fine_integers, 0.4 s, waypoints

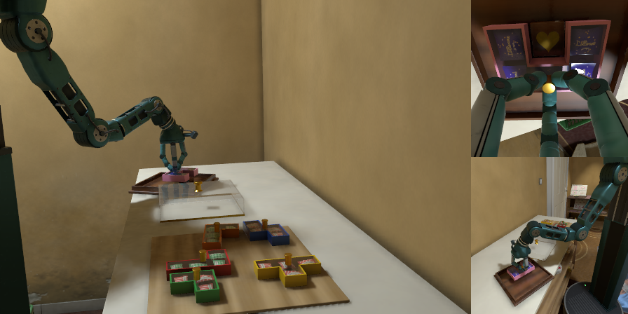R 587 -51 875, 2 -3 -100, -96 27 -2, 7, tips 0 -13 152, 10 6 153, -10 6 152. Base. Camera -682 -1173 1214, 82 55 -18, 55 -83 -3
58739,-5124,87523,18927,-24992,518,736,0,-1282,15213,987,570,15254,-1015,586,15203,0,0,0

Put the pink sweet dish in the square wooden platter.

58739,-5124,86723,18854,-25136,357,0,0,-26,14611,-518,-583,14157,385,-414,14303,-43,1,0
